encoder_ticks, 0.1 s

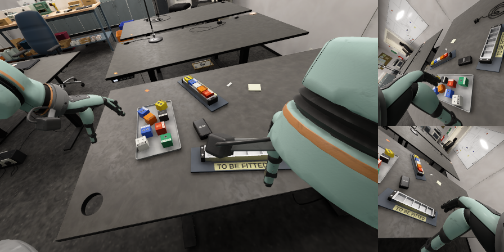R joints 134 47 -77 129 -131 112 -105, 405 -3 261, 0 0 -100, 100 0 0, 81, tips 13 -10 103, 18 89 104, 3 90 105. L joints -28 82 73 138 118 -97 67, 372 377 239, 0 0 -100, -100 0 0, 81, tips 13 10 103, 18 -89 104, 3 -90 105. Torso joints 120. Base. Camera 231 38 500, 57 37 -73, 42 -90 -13
3577,2580,1172,3514,556,3327,853,81,13,-10,103,18,89,104,3,90,105,1733,2985,2878,3623,3396,945,2809,81,13,10,103,18,-89,104,3,-90,105,120,0,0,2048

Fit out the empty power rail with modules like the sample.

3579,2578,1172,3514,556,3328,854,81,13,-10,103,18,89,104,3,90,105,1733,2982,2879,3623,3397,944,2808,81,13,10,103,18,-89,104,3,-90,105,120,18,-19,2071
